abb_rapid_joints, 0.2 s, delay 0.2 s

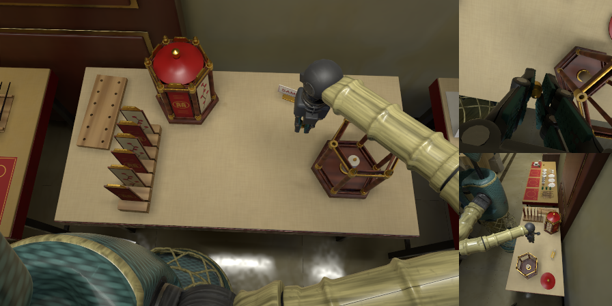R joints 132 64 40 121 100 71 44, 613 -364 324, 1 1 -100, 6 -100 -1, 13. Torso joints 783. Base. Camera 156 -255 1252, 33 8 -94, 19 -98 -1
MoveAbsJ [132.4,63.9,39.5,120.7,99.7,71.0,43.7], vmax, fine, tool0;
g_MoveTo 13.0;
Set_torso [782.9];
Set_base [0.0,0.0,0.0];

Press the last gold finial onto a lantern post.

MoveAbsJ [135.6,73.8,34.7,117.6,95.2,74.7,33.7], vmax, fine, tool0;
g_MoveTo 0.0;
